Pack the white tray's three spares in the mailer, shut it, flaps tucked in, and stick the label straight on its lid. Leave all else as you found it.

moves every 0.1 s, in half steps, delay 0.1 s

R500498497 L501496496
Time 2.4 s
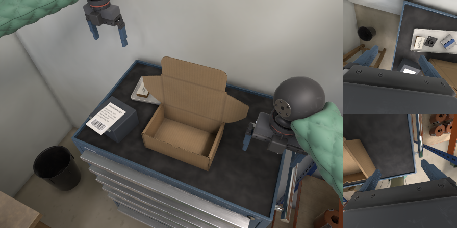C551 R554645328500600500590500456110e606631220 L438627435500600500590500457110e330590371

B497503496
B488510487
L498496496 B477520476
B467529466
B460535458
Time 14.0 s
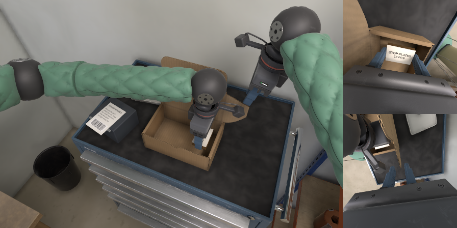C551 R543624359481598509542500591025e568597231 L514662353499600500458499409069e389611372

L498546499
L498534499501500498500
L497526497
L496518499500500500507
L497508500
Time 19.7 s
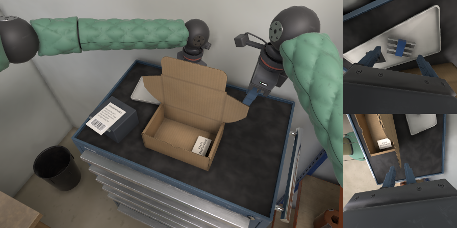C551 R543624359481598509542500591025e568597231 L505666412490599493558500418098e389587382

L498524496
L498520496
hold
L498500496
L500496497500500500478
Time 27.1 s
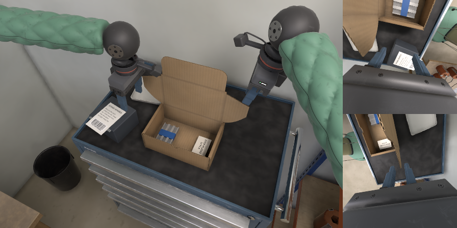C551 R542624359481598509542500591025e568597231 L459639378494600503454500411061e338572387

L501532591500502497488e510506501
L530534590498502499500e547514507
L549526587500502497500e564518508
L564522579501502496500e580520509
L573522571500502494500e594524508
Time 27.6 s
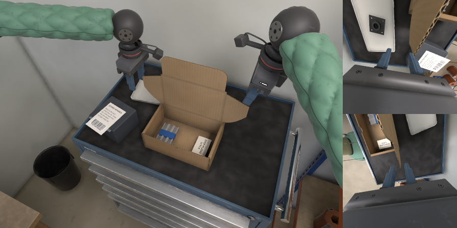C551 R543624360481598509542500591025e568597231 L463647403497600501453499412046e338572387

L569530557e592528503
L560538547500502497500e588530499
L545540531
L531538519
L518532507501500498500
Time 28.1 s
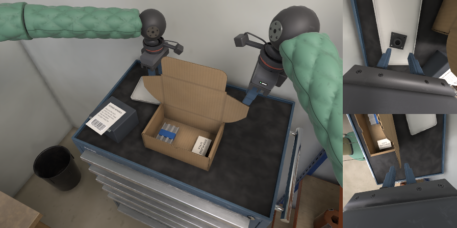C551 R543624360481598509542500591025e568596231 L478657417499600499452499413046e355577387

L507518501
hold
L501498496
hold
hold
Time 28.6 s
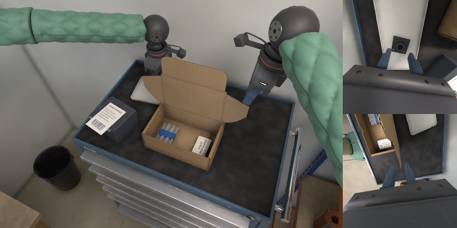C551 R543624359481598509542500591025e568597231 L480661418500600500451500413046e359580387

hold
hold
L501520496
L500544494
L500546494
L501536496
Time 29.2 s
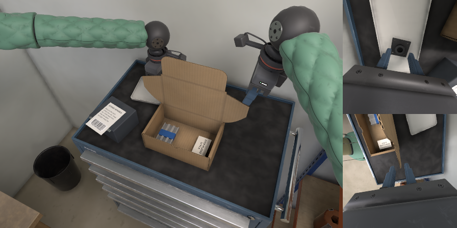C551 R543624359481598509542500591025e568597231 L480668418500600500451500413046e359582386

L500524497
L500518497e527512497
L500506497
hold
hold
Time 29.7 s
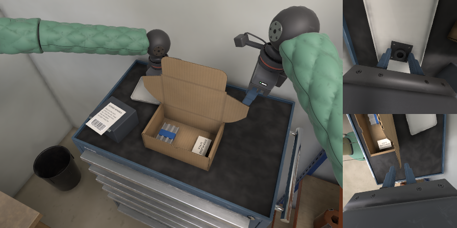C551 R543624359481598509542500591025e568597231 L480673418500600500451500413046e361585386

L500498497500500500477
hold
hold
hold
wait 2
L482464490500500500490
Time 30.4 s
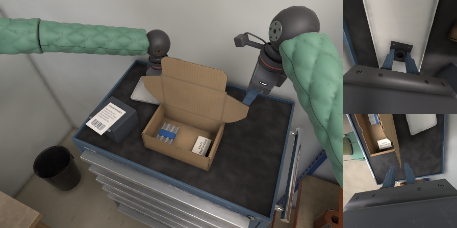C551 R543624359481598509542500591025e568597231 L480674418500600500451500413030e361585386

L463432481
L440420474501498498500
L426428463500496500500
L420432452e432470499
L426440439e439472497
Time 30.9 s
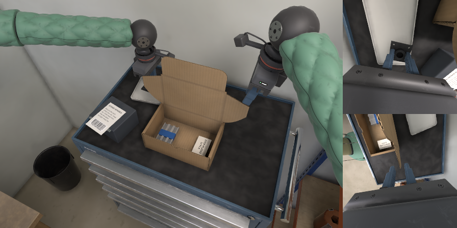C551 R543624359481598509542500591025e568597231 L468660413500600501453501412029e346579386

L443452422499498502500e451484495
L462464406e467494495
L490476396500498500500e496500499
L515484394500496500500
L542488399
